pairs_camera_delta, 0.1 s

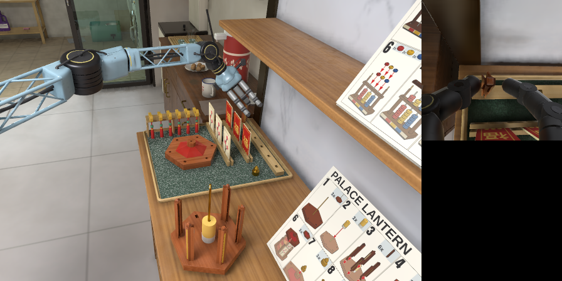R 149 -182 1343, 61 58 54, 24 51 -83, 29, tips 0 -27 175, 30 124 157, 0 25 178, -30 124 157. Base. Camera 1533, 3 -82 -57

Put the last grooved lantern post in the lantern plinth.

position x=+2 y=+2 z=+2 grip=-16 thumb thumb_x=+0 thumb_y=+9 thumb_z=+0 index index_x=+0 index_y=+0 index_z=+0 middle middle_x=+0 middle_y=-9 middle_z=+0 ring ring_x=+0 ring_y=+0 ring_z=+0 | base forward=+0 left=+0 turn_left=+0.0
